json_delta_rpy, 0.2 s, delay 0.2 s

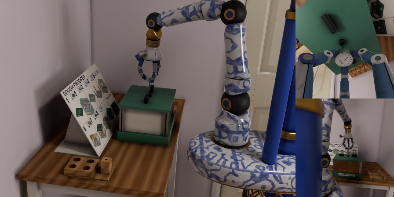R 411 -180 260, 5 -10 -99, 41 -90 11, 31, tips 0 -25 146, 19 11 146, -20 11 146. Base. Camera 317 1367 767, 6 -93 -36, -100 -8 4

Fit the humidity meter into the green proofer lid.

{"arm": {"position": {"x": 0.1, "y": -0.1, "z": -9.8}, "grip": 0.11}}
